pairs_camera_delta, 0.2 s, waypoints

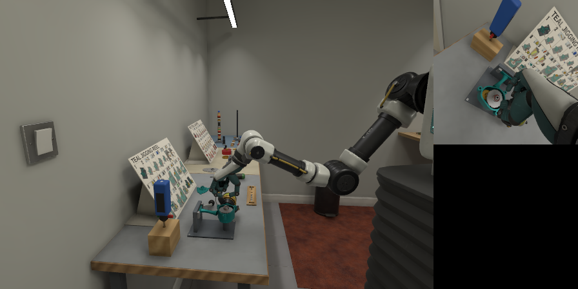R 33 191 893, 9 97 22, -99 6 15, 11, tips 17 28 107, 17 66 108, 6 44 74, -10 40 66, -21 39 60. Base. Camera 1300, -2 -98 -21

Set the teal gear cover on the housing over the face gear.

position x=+18 y=-13 z=+68 rotation rx=+0.5 ry=+11.5 rz=+3.8 grip=+5 thumb thumb_x=-1 thumb_y=-4 thumb_z=+0 index index_x=-1 index_y=+4 index_z=+0 middle middle_x=+0 middle_y=+0 middle_z=+0 ring ring_x=+0 ring_y=+0 ring_z=+0 little little_x=-1 little_y=+0 little_z=+0 | base forward=+0 left=+0 turn_left=+0.0
